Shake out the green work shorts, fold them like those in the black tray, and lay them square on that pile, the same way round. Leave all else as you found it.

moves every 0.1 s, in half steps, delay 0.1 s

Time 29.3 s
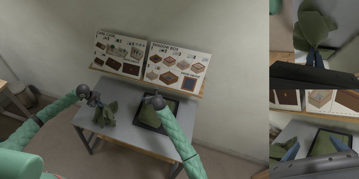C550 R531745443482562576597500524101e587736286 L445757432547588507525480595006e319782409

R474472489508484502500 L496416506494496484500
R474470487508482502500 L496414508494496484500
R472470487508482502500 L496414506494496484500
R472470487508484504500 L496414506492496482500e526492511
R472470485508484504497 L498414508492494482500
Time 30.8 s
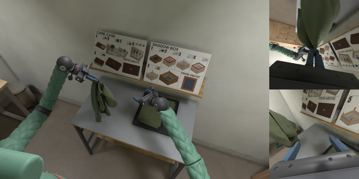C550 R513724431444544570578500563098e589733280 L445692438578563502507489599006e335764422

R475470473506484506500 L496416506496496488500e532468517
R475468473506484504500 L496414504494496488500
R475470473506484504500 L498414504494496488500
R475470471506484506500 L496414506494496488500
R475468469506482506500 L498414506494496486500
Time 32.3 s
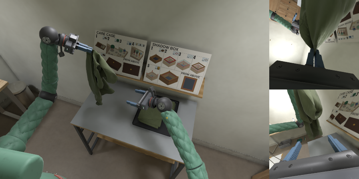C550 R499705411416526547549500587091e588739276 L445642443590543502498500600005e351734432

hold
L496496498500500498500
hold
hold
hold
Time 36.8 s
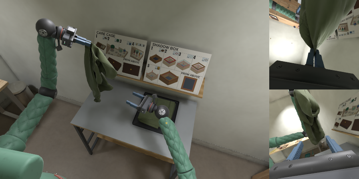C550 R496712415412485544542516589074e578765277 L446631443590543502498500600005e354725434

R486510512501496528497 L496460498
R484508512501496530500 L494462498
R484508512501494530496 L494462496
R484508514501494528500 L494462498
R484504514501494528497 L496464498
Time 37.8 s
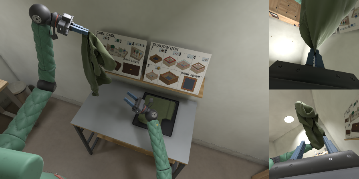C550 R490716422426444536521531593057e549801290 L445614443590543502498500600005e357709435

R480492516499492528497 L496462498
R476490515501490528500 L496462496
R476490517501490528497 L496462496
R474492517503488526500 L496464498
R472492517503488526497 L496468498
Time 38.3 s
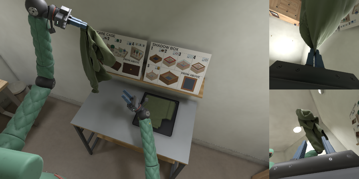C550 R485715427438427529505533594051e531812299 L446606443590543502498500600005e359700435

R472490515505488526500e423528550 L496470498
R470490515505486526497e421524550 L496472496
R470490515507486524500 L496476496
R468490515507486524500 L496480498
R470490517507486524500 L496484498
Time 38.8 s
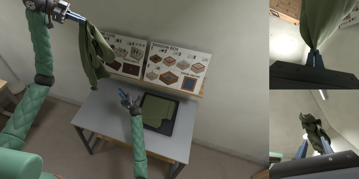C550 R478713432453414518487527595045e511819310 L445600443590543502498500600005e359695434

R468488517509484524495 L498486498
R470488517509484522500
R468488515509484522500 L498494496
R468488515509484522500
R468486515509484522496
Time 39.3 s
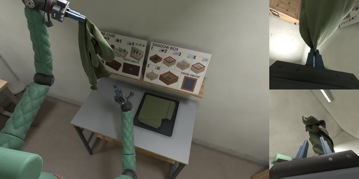C550 R469711437470405505469515594040e491822322 L445599443591542502498500600005e360694434

R470486515507484522500
R472486513508486520500
R478488509508488516500
R486490508506492510500
R494494502502496506500
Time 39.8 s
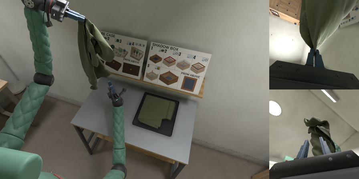C550 R463708441485401496457503590036e476820330 L445599443591542502498500600005e360694434

R500496498500498502500
R502498496
hold
hold
hold
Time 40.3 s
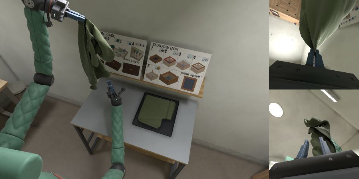C550 R463708441486401496456503590036e475820330 L445599443591542502498500600005e360694434

R502498496 L502496494
R506498496 L506496492
hold
hold
hold
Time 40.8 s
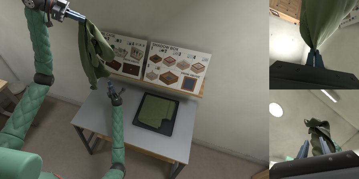C550 R463708441486401496456503590036e475820330 L446599442591542502498500600005e360694434

R500498496
hold
hold
hold
L502496496
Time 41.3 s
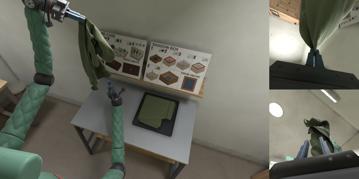C550 R463709441486401496456503590036e475820330 L445599443591542502498500600005e360694434

hold
hold
hold
hold
hold
hold
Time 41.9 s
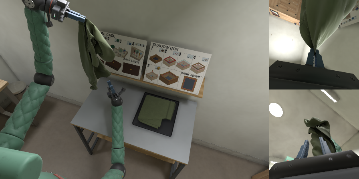C550 R463709441486401496456503590036e475820330 L445599443591542502498500600005e360694434

hold
hold
hold
hold
hold
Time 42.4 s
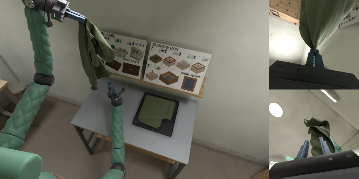C550 R463709441486401496456503590036e475820330 L445599443591542502498500600005e360694434

hold
hold
hold
hold
R502494496500504498500
R500492496502508496497
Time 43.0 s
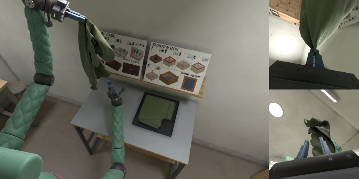C550 R463709441486401497456503590036e475820330 L445599443591542502498500600005e360694434

R500488496502514492500
R500486496502518488500
R500484496502520486500
R498484496504522486500
R498484496504522486500
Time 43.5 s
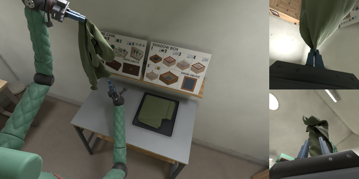C550 R463706441477403497469505595033e480819331 L445599443591542502498500600005e360694434

R500484496504522486497
R500484498502522486500
R498484498502524484500
R498484498504524484500e534488507
R500484496504522486500
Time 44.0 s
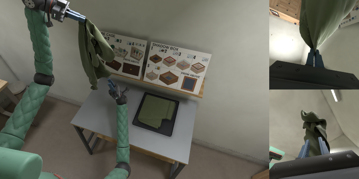C550 R462703441464407501490505599030e487817331 L445599443591542502498500600005e360694434

R498484496504522486500
R498484498502522486496
R498484498502522486500
R500486498502520488500
R500488498502516490500
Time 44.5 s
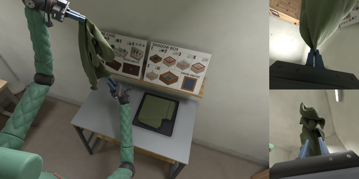C550 R462699441453412507512501599026e493816331 L446599443591542502498500600005e360694434

R500492498502510492500
hold
hold
hold
R498494498
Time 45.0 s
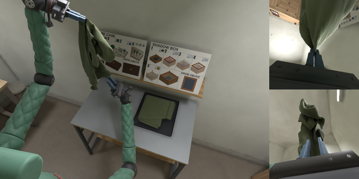C550 R462699441450414508516500599026e495815331 L446599443591542502498500600005e360694434

R496490498
R494486498
R492484498
R490482498
R490480498
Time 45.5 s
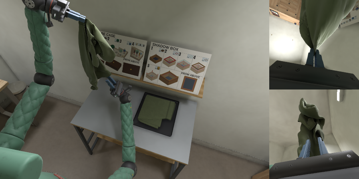C550 R460696441450414508516500599026e495814333 L446599443591542502498500600005e360694434

R490480498
R490480498
R492480498
R492480498
R492482498
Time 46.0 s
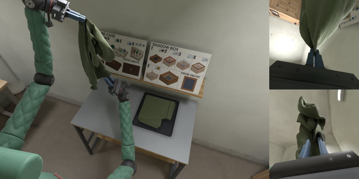C550 R457691442450414508516500599026e494813335 L446599443591542502498500600005e360694434

R492484498
R492486498
R494488498
hold
hold
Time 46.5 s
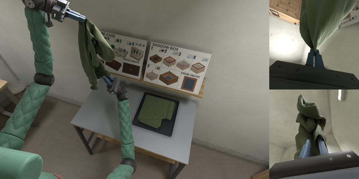C550 R456689442450414508516500599026e494812337 L446599443591542502498500600005e360694434

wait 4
R502496498500502500492
R502496502500502500486
R502496502500500500500
R500498502500500500495
R500498502
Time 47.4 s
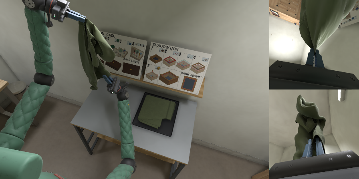C550 R456689443450414509517500599004e494812337 L446599443591542502498500600005e360694434

R502496502500500500495
R502496502
hold
R500498500
hold
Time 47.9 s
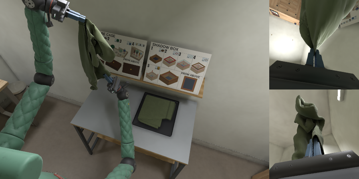C550 R456689444450414509517500599002e494811338 L446599443591542502498500600005e360694434

hold
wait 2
R502496496
R504492494500502496500 L498498496
R508488492500504494500 L496500498
R514484488500506490500 L492504498
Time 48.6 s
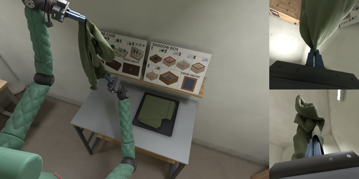C550 R457688444448415510518500598002e496810338 L445599443591542502498500600005e360694434

R518480486500508486500 L490508500
R522474485500510482500 L486510500
R524470483501512478500 L486512502e496526502
R526466483503514476500 L484514502e496528502
R526466483503514476500 L486516500e494530502
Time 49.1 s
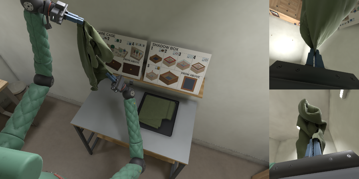C550 R463681440435426515528495596002e514803336 L441604444591542502498500600005e357699435

R524464483503514476500 L484518500e490532502
R522466485503514476500 L484518502e494532504
R520462484503514476500 L482518502e490528502
R518464486503514476500 L484516502
R516464486503514476500 L482518502e480528502
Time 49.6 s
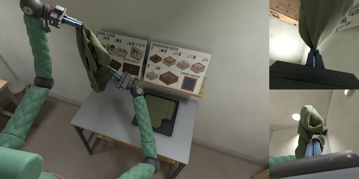C550 R469673437423440523538486592002e536790333 L438609445591542502498500600005e354704435

R516460488505512476500 L482516502e470526501
R514460488505514476500e566430496 L482518502e460522501
R510458490505514476500e562432499 L482518502e460522501
R508458492507514476500e558434501 L482520504e472526501
R508450494509514478500 L484514504
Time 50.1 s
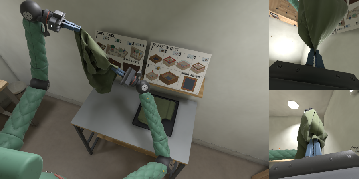C550 R473663435415456530544473586002e554771331 L434615446591542502498500600005e345708436

R506452494509514478500 L484518502
R502450496509514478500 L484518502
R500446496511514478500 L482518502
R496446498513514478500 L482518502
R492450500514512480500 L482518502
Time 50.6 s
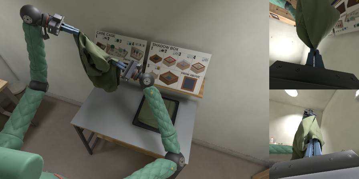C550 R474651435412469537547457577002e565752331 L431620447591542502498500600005e342714435

R490454502514510480500 L482520502
R490456502515508478500 L484520504498500498500
R490458502515506478500 L484518502
R490460500517504478500 L484518502500500498500
R488462500517504478500 L484520500
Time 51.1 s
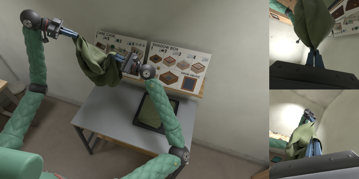C550 R472642436410479538543441569002e567739335 L428626449591541502498500600005e339720435

R488464502517504478500 L484518500500500496500
R486464500517504478500 L484518502
R486468502517502478500 L484520504500502496500
R486468502517502478500 L486520502
R486470502517502478500 L486520500500500496500
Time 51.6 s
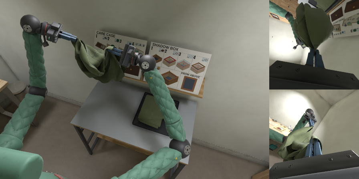C550 R469634437408492539530424557002e567728340 L425632450592539501499500600005e336727434

R486468502517502476500 L486518500
R486470502517502476500 L486518500500500496500
R486470502517500478500 L488518502
R486470502517500478500 L488520502500502496500
R486472504517500478500 L486518502
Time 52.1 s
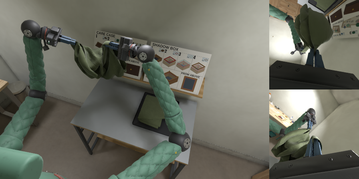C550 R466628438408504539515413546002e565717345 L422637450593536501499500600005e333734432

R484472504517500478500 L486520502500500496500
R484472504517500478500 L486520500500500496500
R484472504517500478500 L488520500500500496500
R484472504517500478500 L488520500500500496500
R484472504517500478500e481460522 L488518500500500496500e498524492
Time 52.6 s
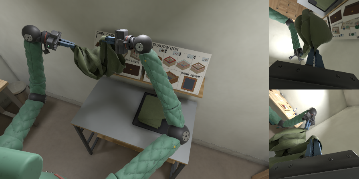C550 R463621440410517540496405532002e561706350 L419644451594533501500500600005e331741430

R484474504517498478500e482460520 L488520502498502496500e502540488
R486472504517498478500e482462520 L488518500500502496500
R486472506517498476500e475462525 L488520500500500496500
R484474506517500476500 L488518500500500496500
R482472506517500478500 L488520500500500496500
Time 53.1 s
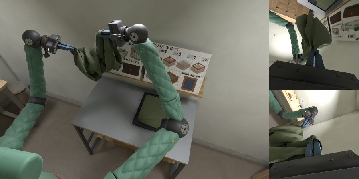C550 R459615442414529542477404518002e558694354 L417649452595530500500500600005e329749427

R482472504517498478500 L490520500500502496500
R482472506517498478500 L490520500500502496500
R482472508517498478500 L490520502500500496500
R482472508517498478500 L490518502500500496500
R484474506514500480500 L490516500
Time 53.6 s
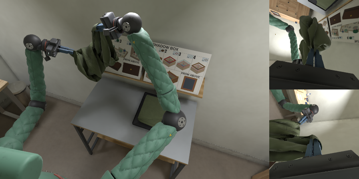C550 R455609445419538545460409506002e552683357 L414655453596527499501500600005e327756424

R488478502512500484500 L492512498500500498500
R490484502508500488500 L494508498500500498500
R494486500506500492500 L498504498
hold
L500498496
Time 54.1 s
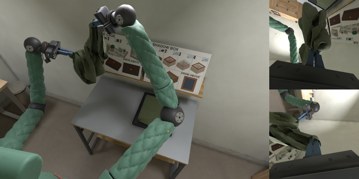C550 R452606446423543548451413500002e550677359 L413657454597525499501500600005e326759423

hold
hold
hold
hold
hold
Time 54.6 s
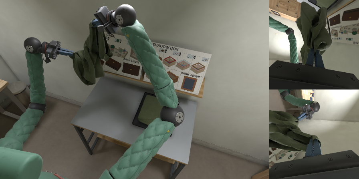C550 R452606446423543548451413500002e550677359 L413658453597526499501500600005e326759423

hold
hold
hold
hold
hold
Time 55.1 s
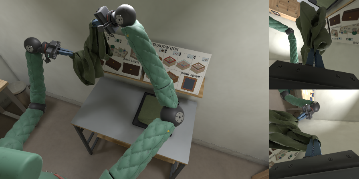C550 R452606446423543548451413500002e550677359 L413658453597526499501500600005e326759423

hold
hold
hold
hold
hold
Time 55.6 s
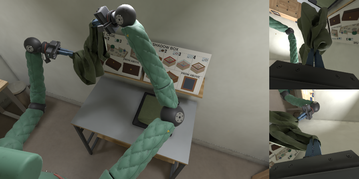C550 R452606446423543548451413500002e550677359 L413658453597526499501500600005e326759423

hold
hold
hold
hold
hold
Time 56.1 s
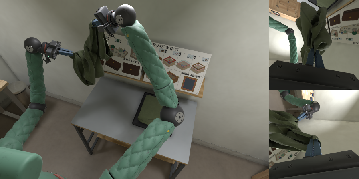C550 R452606446423543548451413500002e550677359 L413658453597526499501500600005e326759423

hold
hold
hold
hold
hold
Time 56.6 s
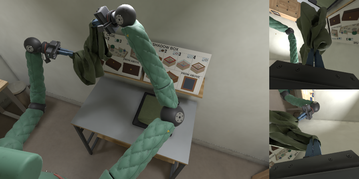C550 R452606446423543548451413500002e550677359 L413658453597526499501500600005e326759423

hold
hold
hold
hold
hold
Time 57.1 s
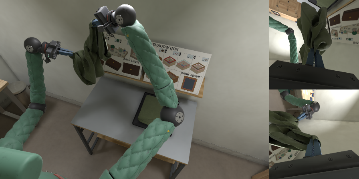C550 R452606446423543548451413500002e550677359 L413658453597526499501500600005e326759423

hold
hold
L500496496500500498515
hold
hold
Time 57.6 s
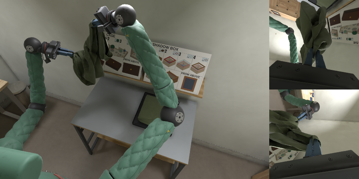C550 R452606446423543548451413500002e550677359 L413658453597525499501500600020e326760422

hold
L502498498500500500520
hold
hold
L494500496
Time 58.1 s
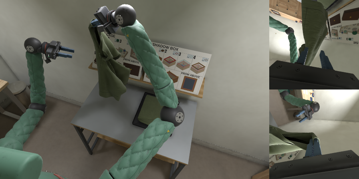C550 R452606446423543548451413500002e550677358 L413658454597525499501500600040e326760422

L486506496500500500504
L472516497
R498498496500500498500 L460526499500500500504e480532484
R500502498496500494500 L450536499e475540477
R500504498494502490500 L448540499e473542473
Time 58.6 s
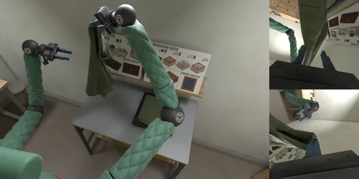C550 R452607446424545547450414501002e549677359 L406663454597525499501500600048e321765419

R502502498494504488500 L452548497
R502504496494504488500 L462552495
R504506496492504488500 L476558493
R504506496492502488500 L490560492
R504506498492502488500 L498566492500500498500
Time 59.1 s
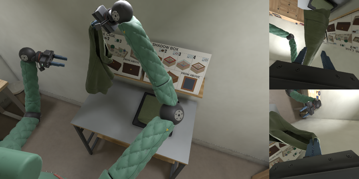C550 R452609446431555546441420508002e548671358 L397678453597524499501500600048e314778410

R504506498492504488500 L500564492500502494500e509566456
R504504496492504488500 L502564492500502492500e517570452
R502502496492504488500 L502562490500502490500
R502504496492504488500 L500560492500502488500
R502506494492504488500 L500562492500502486500
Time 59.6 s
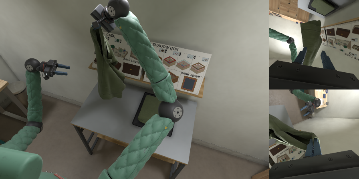C550 R453611447439566543433427515002e546665358 L397695452599517497503500600048e315794398

R504506496492502488500 L500560494498502484500
R504504496492502488500 L502562494498502484500
R504504498492504488500 L502562494500502482500e538564435
R504504496492504488500 L502560494500502482500e542560435
R504504496492504488500 L502560494498502480500e542556435
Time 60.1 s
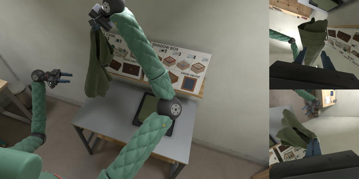C550 R453614447447575540426436522002e543660358 L397711451600502496504500600048e322811381

R504504496494502488500 L500560494498502480500e540552435
R502504496494502490500 L500558494500502480500e541546439
R502502494496502492500 L500556496500502480500e543540443
L502546498500502484500e537530455
L502534498498502490500e527520469
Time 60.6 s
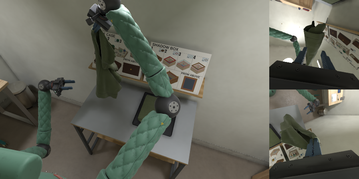C550 R454615447454581537422443526002e541657358 L396727451599484494506500600048e331823365

L500518496500502494500
L500506496
hold
hold
hold
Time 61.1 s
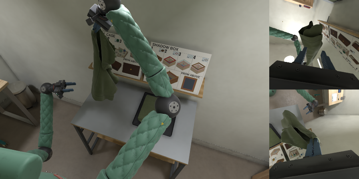C550 R454615447454581537422443526002e541657358 L396729451598482493507500600048e333824362

hold
hold
hold
hold
hold
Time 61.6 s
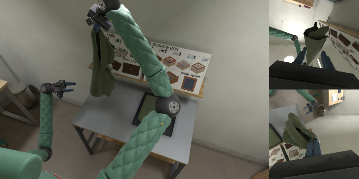C550 R454615447454581537422443526002e541657358 L396729451598482493507500600048e333824362

hold
hold
hold
hold
hold
